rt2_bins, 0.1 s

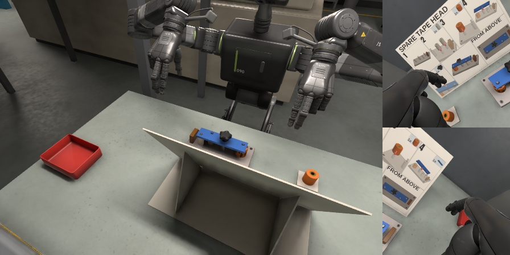R 519 -161 1090, 0 0 -100, 100 0 0, 96, tips 15 -12 123, 23 106 124, 6 106 125, -10 40 66, -22 39 60. L 454 208 1059, 0 0 -100, -100 0 0, 96, tips 15 12 123, 23 -106 124, 6 -106 125, -10 -40 74, -21 -38 76. Base. Camera 1004 149 1426, -66 -32 -68, -44 90 1

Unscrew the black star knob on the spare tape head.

0 128 128 128 128 128 128 0 128 128 128 128 128 128 128 128 128 128 128 128 128 128 128 128 128 128 128 128 128 0 128 128 128 128 128 128 128 128 128 128 128 128 128 128 128 128 128 128
